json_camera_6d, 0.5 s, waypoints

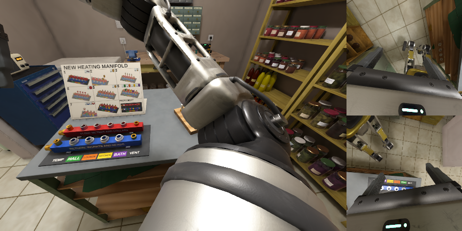R -322 -51 155, -3 98 20, -87 7 -48, 110. L -359 206 -85, 0 78 62, 47 -55 69, 110. Base. Head -62 38. Camera 428, 0 -78 -62
{"right": {"position": [-0.322, -0.051, 0.155], "rotation": [0.485, 0.189, -0.854, -0.874, 0.073, -0.481], "gripper": 0.110}, "left": {"position": [-0.359, 0.206, -0.085], "rotation": [-0.883, -0.293, 0.368, 0.470, -0.548, 0.692], "gripper": 0.110}, "base": [0.000, 0.000, 0.000], "head": [-1.081, 0.669]}

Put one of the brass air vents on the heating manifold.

{"right": {"position": [-0.289, -0.136, 0.240], "rotation": [-0.070, -0.205, -0.976, -0.978, -0.178, 0.108], "gripper": 0.110}, "left": {"position": [-0.358, 0.206, -0.085], "rotation": [-0.883, -0.292, 0.368, 0.470, -0.547, 0.692], "gripper": 0.110}, "base": [0.000, 0.000, 0.000], "head": [-1.081, 0.669]}
